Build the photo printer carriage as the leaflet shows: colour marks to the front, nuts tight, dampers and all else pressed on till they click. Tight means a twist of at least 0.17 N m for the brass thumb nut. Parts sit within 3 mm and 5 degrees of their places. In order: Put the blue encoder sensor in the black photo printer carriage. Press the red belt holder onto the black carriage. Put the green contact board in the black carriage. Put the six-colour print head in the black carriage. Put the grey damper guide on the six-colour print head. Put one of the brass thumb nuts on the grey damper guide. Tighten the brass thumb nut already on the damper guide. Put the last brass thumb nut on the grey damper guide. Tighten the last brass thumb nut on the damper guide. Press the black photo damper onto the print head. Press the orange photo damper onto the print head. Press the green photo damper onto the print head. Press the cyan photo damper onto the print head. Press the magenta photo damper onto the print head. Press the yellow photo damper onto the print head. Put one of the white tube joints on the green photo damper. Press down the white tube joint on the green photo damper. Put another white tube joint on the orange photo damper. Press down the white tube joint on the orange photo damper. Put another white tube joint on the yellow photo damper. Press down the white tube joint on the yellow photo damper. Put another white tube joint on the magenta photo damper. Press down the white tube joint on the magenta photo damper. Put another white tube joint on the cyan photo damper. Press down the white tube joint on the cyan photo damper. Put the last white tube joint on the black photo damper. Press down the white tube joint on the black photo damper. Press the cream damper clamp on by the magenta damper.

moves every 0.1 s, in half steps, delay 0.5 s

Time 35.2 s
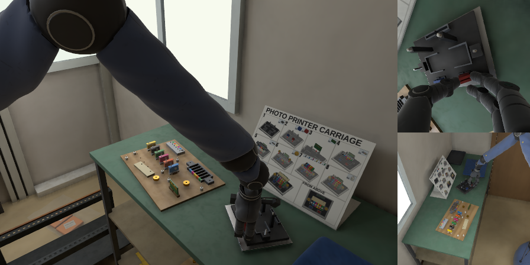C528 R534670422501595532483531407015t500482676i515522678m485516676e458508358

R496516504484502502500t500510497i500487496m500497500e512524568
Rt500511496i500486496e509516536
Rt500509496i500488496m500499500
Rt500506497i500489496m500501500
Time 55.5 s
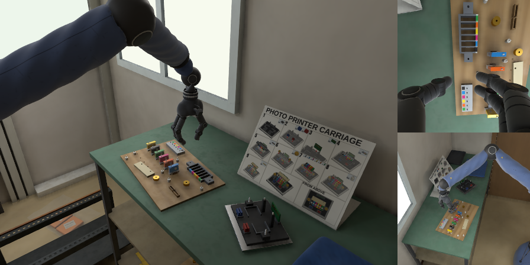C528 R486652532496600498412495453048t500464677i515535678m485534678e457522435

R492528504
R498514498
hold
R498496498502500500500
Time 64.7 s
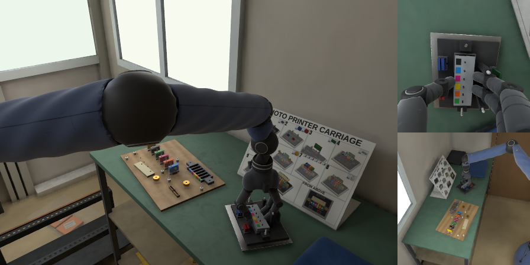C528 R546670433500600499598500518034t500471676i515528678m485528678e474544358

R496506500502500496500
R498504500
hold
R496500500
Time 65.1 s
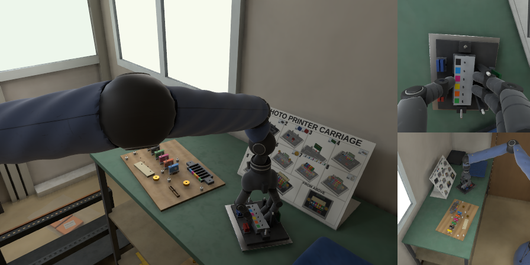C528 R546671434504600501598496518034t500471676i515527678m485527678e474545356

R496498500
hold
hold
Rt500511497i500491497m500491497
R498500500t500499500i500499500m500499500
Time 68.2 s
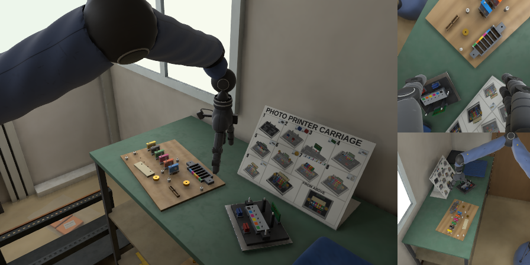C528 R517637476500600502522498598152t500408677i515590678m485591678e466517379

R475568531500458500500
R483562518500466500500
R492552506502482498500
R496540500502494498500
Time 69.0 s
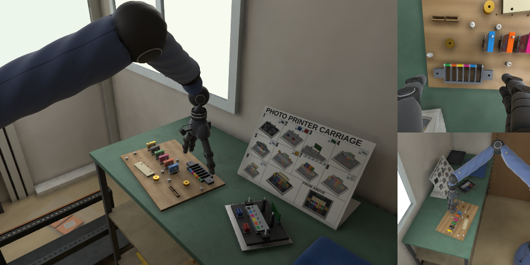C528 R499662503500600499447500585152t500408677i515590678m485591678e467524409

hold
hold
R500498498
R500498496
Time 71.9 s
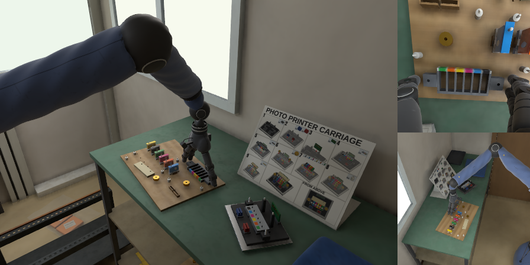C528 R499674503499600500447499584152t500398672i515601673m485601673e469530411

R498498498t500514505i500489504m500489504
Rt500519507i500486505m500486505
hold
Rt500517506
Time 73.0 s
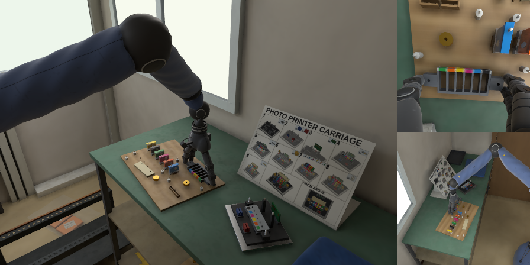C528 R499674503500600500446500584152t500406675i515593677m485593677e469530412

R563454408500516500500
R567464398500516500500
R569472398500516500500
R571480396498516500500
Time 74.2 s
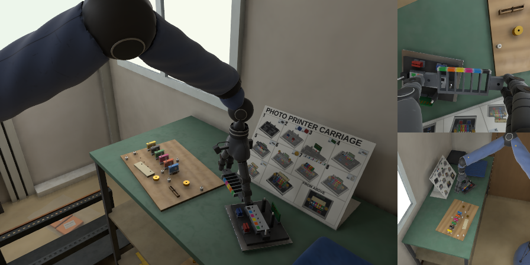C528 R532654454498600501471498596152t500406675i515593677m485593677e465515380

R509528482
R502516494
R498502500500500498500
hold
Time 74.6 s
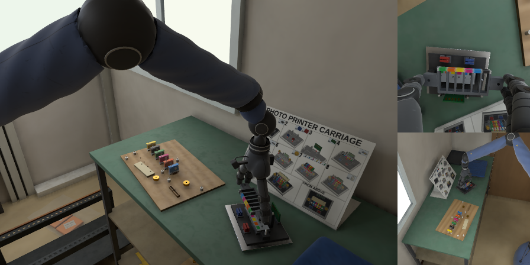C528 R544657437498600501480499598152t500406675i515593677m485593677e466517373

hold
hold
hold
hold
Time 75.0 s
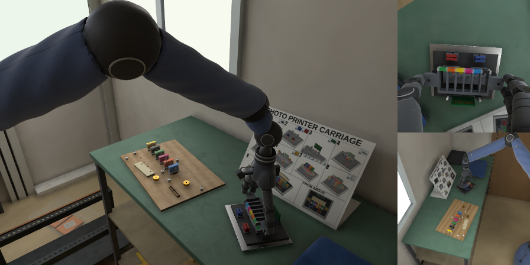C528 R546663433498600501481499598152t500406675i515593677m485593677e468521372

R496496504
hold
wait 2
R498498502500500498500
R496498502500500496500
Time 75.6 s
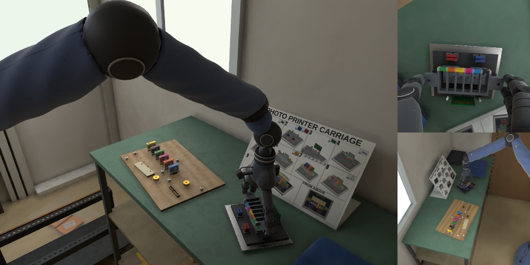C528 R546663433499600501481499598152t500406675i515593677m485593677e468521371

R496502502
R496506500
R496512500
R498514502
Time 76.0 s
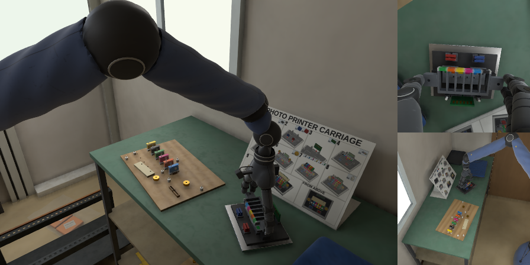C528 R546662434499600501481499598152t500406675i515593677m485593677e468521372

R498516502
R496514500
R496510500
R496506500
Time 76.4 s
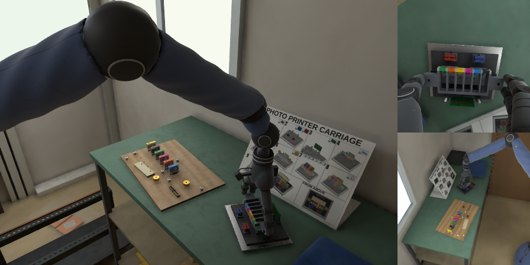C528 R546664434500600501481499598152t500406675i515593677m485593677e468521371

R498500502
R498498502
hold
hold
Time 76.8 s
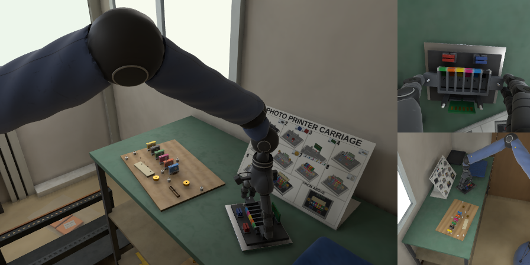C528 R546668434500600501481499598152t500406675i515593677m485593677e469524372

Rt500489494i500512494m500512494
Rt500485492i500516492m500516492
R496496500t500484490i500516491m500516491
Rt500495496i500505497m500505497
Rt500504502i500496502m500496502
Rt500506504i500493504m500493504
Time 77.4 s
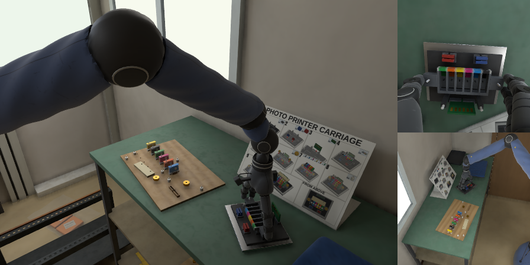C528 R546668434500600501481499598152t500406675i515593677m485593677e469524372

R498498502
Rt500503502i500497502
hold
hold
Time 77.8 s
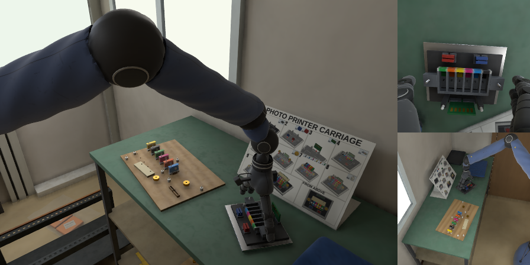C528 R546668434500600501481499598152t500391667i515608669m485608669e469524371

hold
hold
R496496500
hold
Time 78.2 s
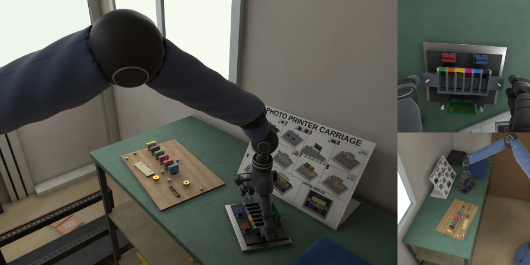C528 R546669434500600501481499598152t500398671i515601673m485601673e469524372

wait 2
R494476502t500518505i500481505m500481505
R488458508t500522505i500478505m500477505
R467454523i500481503m500481503
R445462542t500509501i500486501m500486501
R426472558t500506500i500488500m500487500
R416480570500498502500i500488500m500488500
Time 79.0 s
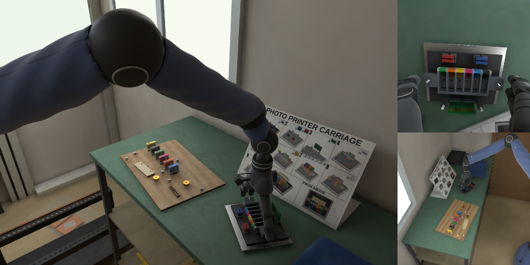C528 R546668434500600501481499598152t500399672i515600673m485600673e469524371

R410488573t500504500i500488500m500488500
R408492575t500505500i500488500m500488500
R406496575500498502500t500508500i500488500m500488500
R406500573t500510500i500488500m500488500
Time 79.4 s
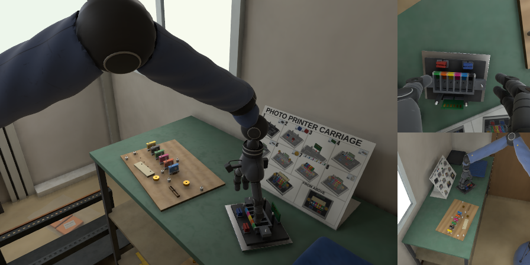C528 R537659440501600501481499598131t500421677i515574678m485574678e466518371

R408504573t500511500i500488500m500488500
R410508571t500511500i500488500m500488500
R418512566500498502500t500510500i500488500m500488500
R430516556t500510500i500488500m500488500e515532540
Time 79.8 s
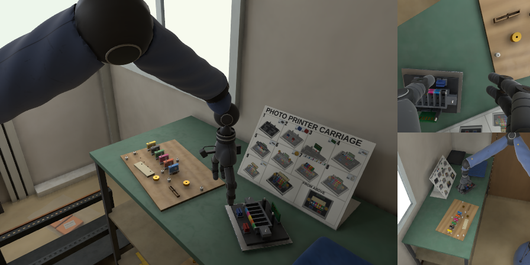C528 R518657457501600501480500598109t500428677i515559678m485559678e465515373

R441522546t500510500i500488500m500488500
R453526537t500511500i500488500m500488500
R469528521t500512500i500488500m500489500
R486528510t500512500i500495500m500495500
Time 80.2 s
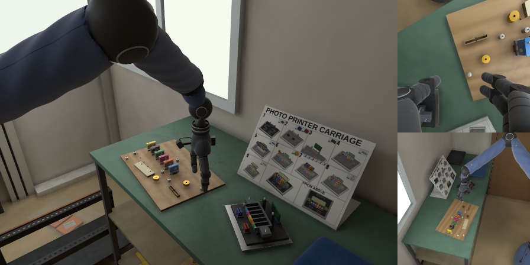C528 R499659473500600500480500598081t500441677i515545678m485544678e466517380

R494518502t500512500i500496500m500496500
Rt500513500
Rt500501500m500499500
Rt500505498i500494499m500494499
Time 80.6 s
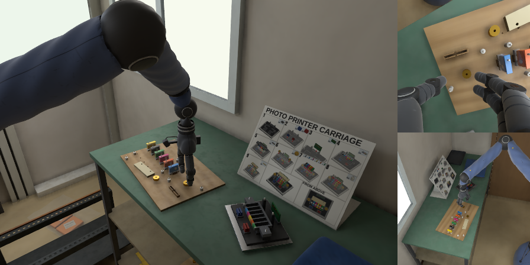C528 R487664482500600500479500598054t500454677i515530678m485530678e468522388

Rt500505500i500499500m500499500
Rt500507499i500496499m500497499
R500498498t500513496i500492497m500491497
Rt500501500i500501500m500501500
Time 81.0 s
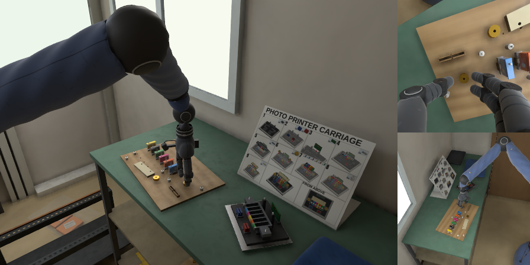C528 R486668483499600500479500598033t500469677i515525678m485525678e469525390

Ri500505501m500504501
hold
Ri500503501m500503501
hold
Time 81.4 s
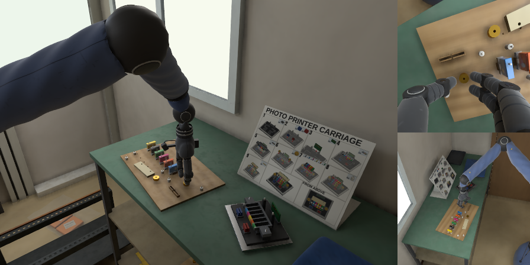C528 R486668483499600500479500598025t500474676i515521677m485522677e469524390

R500506498
R500522498502500500500
R498530498
R498526498
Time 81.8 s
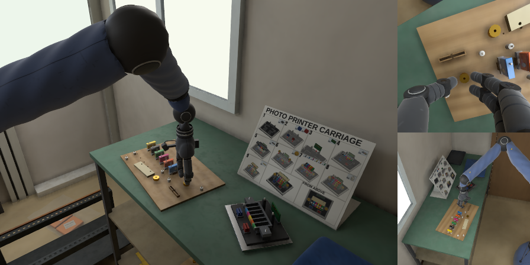C528 R487668483499600500479500598026t500475676i515523678m485523678e469524390

R498518498
hold
Rt500500501
hold
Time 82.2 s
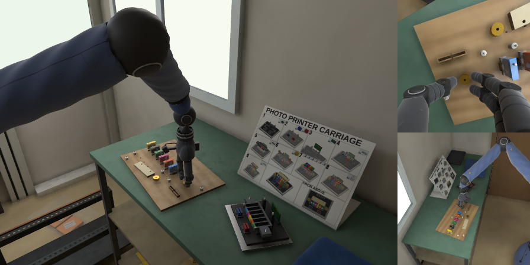C528 R487672482499600501479499598027t500475676i515524678m485524678e470526390

hold
R496502500t500507500i500492500m500492500
R496498500t500503499i500497499m500497499
R496498500t500512496i500491497m500491497
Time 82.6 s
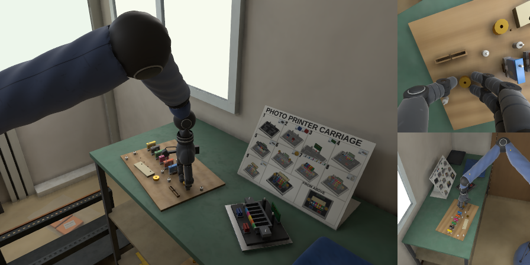C528 R487674482499600501479499598027t500475676i515524678m485524678e470527391

Rt500519492i500485494m500486494
Rt500520492i500484495m500484495
Rt500517493m500485495
Ri500488496m500485495
Rm500484494
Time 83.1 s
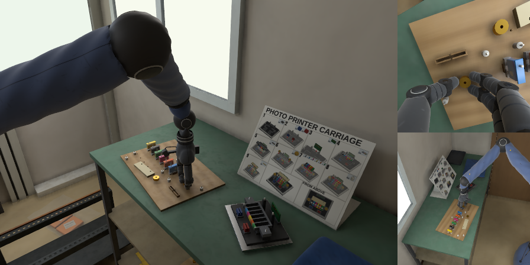C528 R487674482499600501479499598018t500479676i515520677m485519677e470527391

R498492498
R500474498500496500500
R506456496500488500500
R514454490500466500500
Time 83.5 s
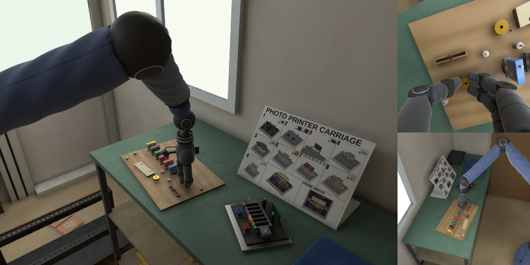C528 R487674482499600501479499598011t500484674i515516677m485518677e470527391

R520458489500446500500
R526466485500438500500
R531470483500436500500
R535474481502434500500
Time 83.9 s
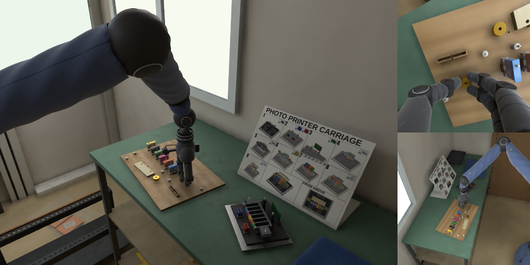C528 R487671482499600501477499597011t500483674i515516677m485517677e470526390

R535476479500434500500
R537478477500436500500
R537480479500436500500
R537484479502436502500
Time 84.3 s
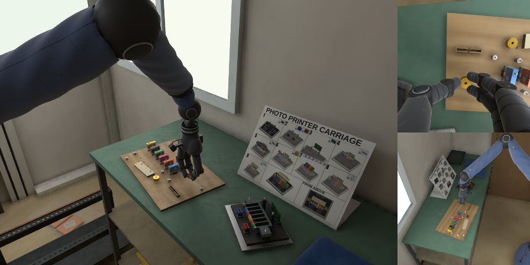C528 R492663479499600501440499580011t500483674i515516677m485517677e466518389

R539484479502436500500e491488522
R539484477500434500500e491488526
R539486477500434500500e489488534
R539488477500436500500
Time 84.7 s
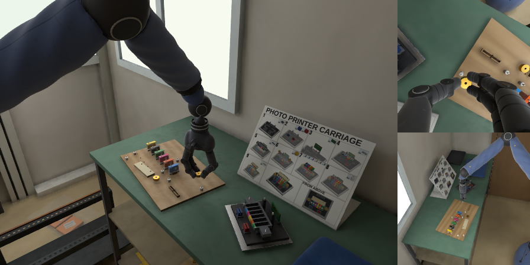C528 R500658475499600501409498542011t500483674i515516677m485517677e462509390

R539490479502436500500
R541490479502434500500
R539492477500436500500
R539492477500436500500
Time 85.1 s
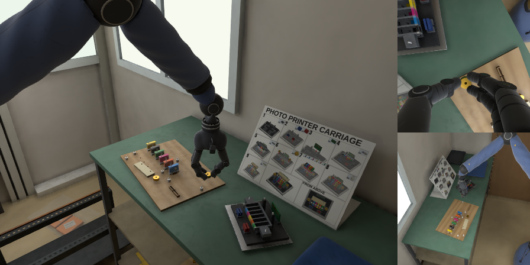C528 R509655471497600500400498493011t500483674i515516677m485517677e458504393

R539494477500436500500
R541494477500434500500
R539496477500436500500
R539498475500436500500
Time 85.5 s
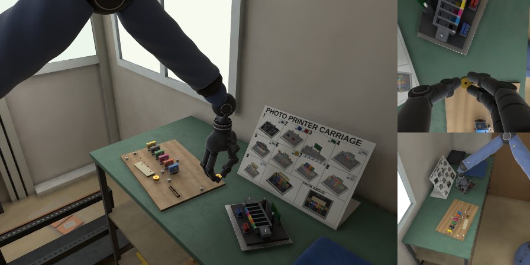C528 R518654466497600500416497446011t500483674i515516677m485517677e454499399

R539500477500436500500
R539502477500434500500
R539506477500436500500
R537512479502442500500
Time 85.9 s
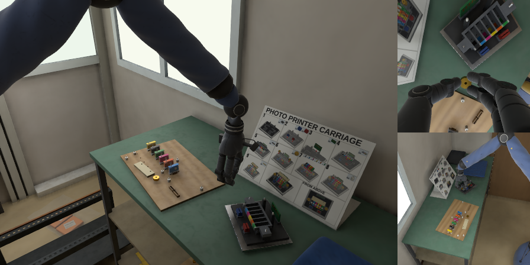C528 R527653461497600498452497413011t500483674i515516677m485517677e452497408

R533522479502450500500
R520530487500472498500
R506530494
R498518498
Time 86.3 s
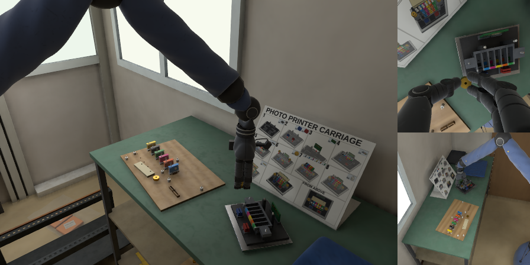C528 R536654456498600496499496400011t500483674i515516677m485517677e450499416

R498502498
hold
R498496498500500500500
hold
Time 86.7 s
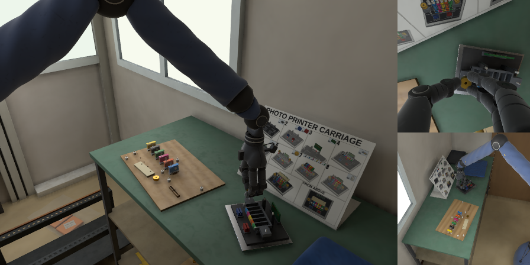C528 R542660453499600496528497404011t500483674i515516677m485517677e452503422

hold
R500498502500500498500t500515494i500488495m500484493
hold
R498500502
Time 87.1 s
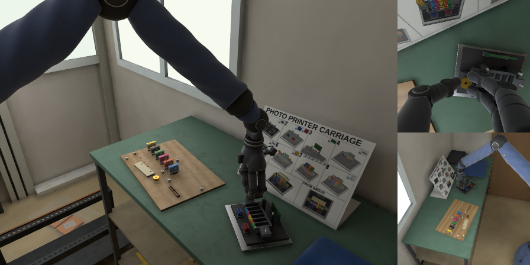C528 R542662453500600496528497404011t500483674i515516677m485517677e452505422

R498502500
R498504500
R498504498
R498504498
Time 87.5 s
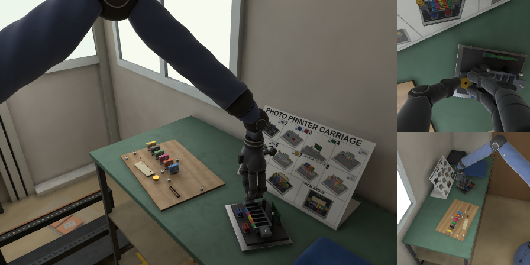C528 R542662453500600496528496404011t500483675i515515677m485517677e453505422

R498502500500502498500
R500500500500522498500
R500500500500548500500
R502498500500578500500e533532463
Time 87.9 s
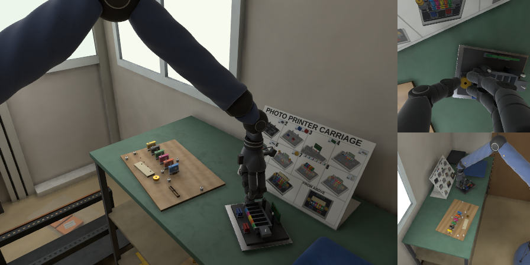C528 R542663454500600496528496404011t500483675i515515676m485517677e453506423

R504498500500600500500
R504498500500610500500
R504498500498612500500
R502498500498614500500
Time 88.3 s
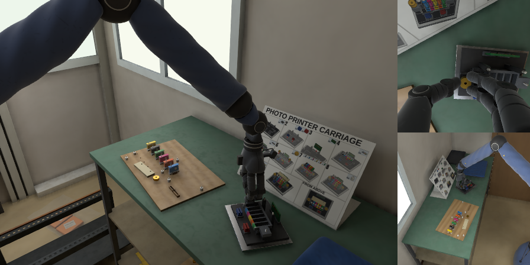C528 R542664453501600496516496401011t500483675i515515676m485517677e454506422

R502498500500612500500
R502496498500612500500e536552441
R500496498500612500500
R500496500500612500500
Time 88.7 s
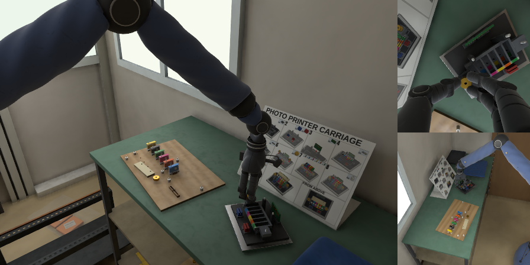C528 R543664453497600497445496416011t500483675i515515676m485517677e459510411

R498496500500612500500
R498496500498608500500
R498494502498606500500
R496494502500606498500
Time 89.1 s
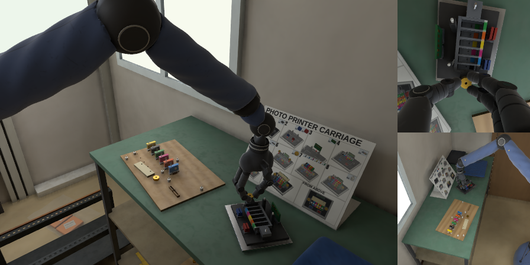C528 R544664452495600500401495486011t500484675i515516676m485517677e465517396

R496494502500608498500
R496494502500606500500
R496494504500604500500
R496494504500602500500
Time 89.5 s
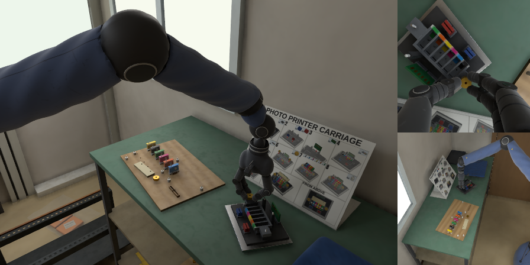C528 R543664451496600504423494563011t500484675i515516677m485517677e470525382

R496494506500602500500
R496492506500602498500
R496492506500598498500t500517492i500489496m500487494
R496492506500588498500e512548504
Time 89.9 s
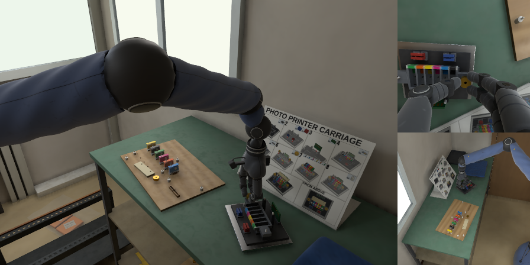C528 R543665451499600505492495600011t500483675i515516676m485516676e473535371

R496492506502554500500
R498492504502518500500
hold
hold
